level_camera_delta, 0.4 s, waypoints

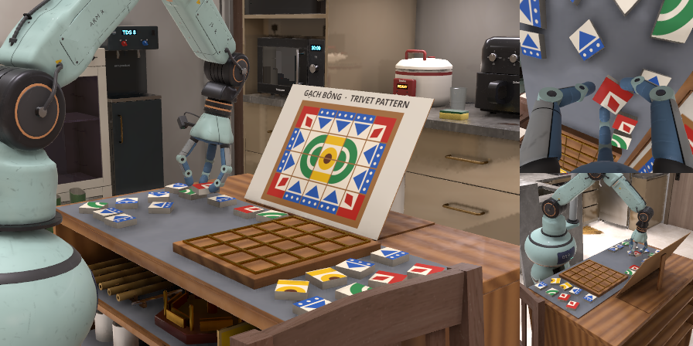R -125 344 1490, -22 97 -10, 89 24 40, 46, tips 0 -27 145, 30 14 146, -30 14 146. Base. Camera 418, 0 21 98, 100 0 0

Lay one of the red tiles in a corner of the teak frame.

R580500440500568502485t500500500i491498498m509498498 B501501500
